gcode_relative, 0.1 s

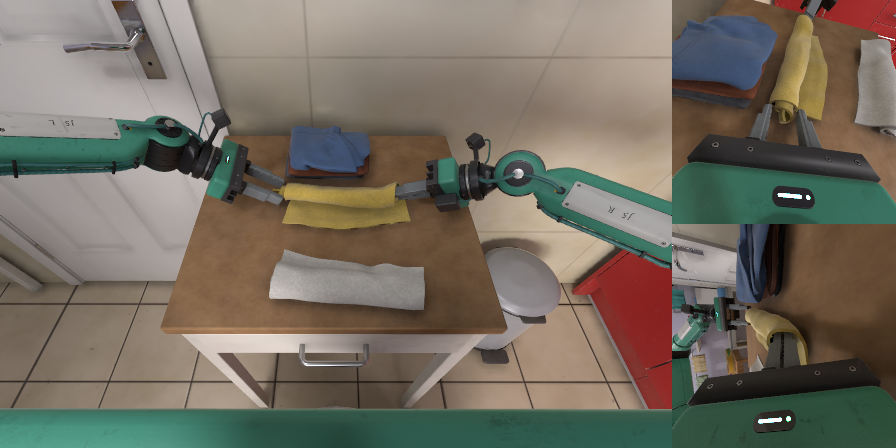R 568 -119 831, 24 84 -48, 21 -53 -82, 2. L 581 118 828, 3 -83 -56, -100 -4 0, 36. Base. Head 0 52. Camera 130 0 1299, 61 0 -79, 0 -100 0

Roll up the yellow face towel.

T1 G91 G1 X0.0 Y0.0 Z0.0 A0.0 B0.0 C0.0 S0.0
T2 G91 G1 X0.0 Y0.0 Z0.0 A0.0 B0.0 C0.0 S2.9
